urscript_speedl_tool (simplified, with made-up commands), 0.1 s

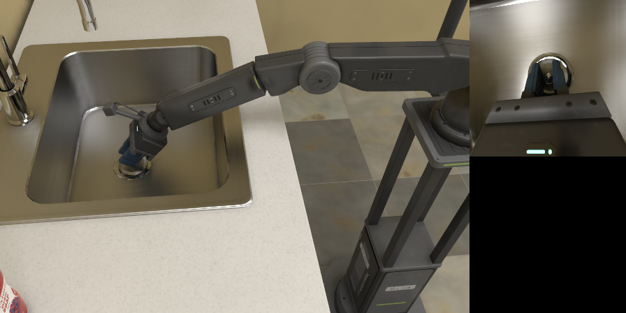R -246 798 723, -63 77 -12, -18 0 98, 19. Camera 1571, 0 74 67, 100 -1 0

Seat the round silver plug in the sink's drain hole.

speedl(in_tool([0.044, -0.002, -0.029, 0.02, -0.02, -0.01]), a=5)
rq_move(163)
